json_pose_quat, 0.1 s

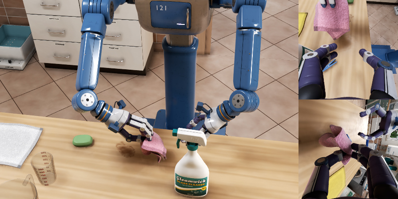R 667 -8 128, -4 80 -60, 0 60 80, 6, tips 0 -10 144, 12 14 147, -12 12 146. L 610 126 105, 0 -71 -71, -100 0 0, 54, tips 0 36 145, 12 -35 147, -12 -35 147. Camera 1586 227 1113, -73 -17 -66, -19 98 -5
{"right": {"position": [0.667, -0.008, 0.128], "rotation": [0.016, 0.009, -0.895, -0.446], "gripper": 0.006, "thumb": [0.000, -0.010, 0.144], "index": [0.012, 0.014, 0.147], "middle": [-0.012, 0.012, 0.146]}, "left": {"position": [0.610, 0.126, 0.105], "rotation": [0.270, 0.654, -0.654, 0.270], "gripper": 0.054, "thumb": [0.000, 0.036, 0.145], "index": [0.012, -0.035, 0.147], "middle": [-0.012, -0.035, 0.147]}}

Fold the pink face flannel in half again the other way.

{"right": {"position": [0.668, -0.008, 0.128], "rotation": [0.017, 0.009, -0.886, -0.464], "gripper": 0.000, "thumb": [0.000, -0.007, 0.143], "index": [0.012, 0.010, 0.144], "middle": [-0.012, 0.009, 0.145]}, "left": {"gripper": 0.055, "thumb": [0.000, 0.037, 0.145], "index": [0.012, -0.034, 0.147]}}
